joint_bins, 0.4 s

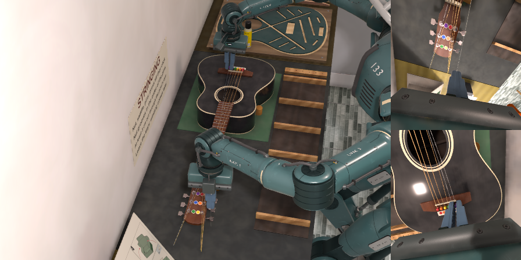R joints 89 43 -105 68 -85 74 115, 564 -324 810, 2 0 -100, 100 -2 2, 5. L joints 99 54 -111 90 92 -81 -50, 495 337 854, -2 8 -100, -100 -8 1, 0. Torso joints 326. Base. Camera 284 1339 2086, 17 -71 -69, -98 -22 -2

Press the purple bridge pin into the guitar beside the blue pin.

131 130 128 132 127 131 130 47 128 129 128 129 128 128 128 0 128 128 128 128
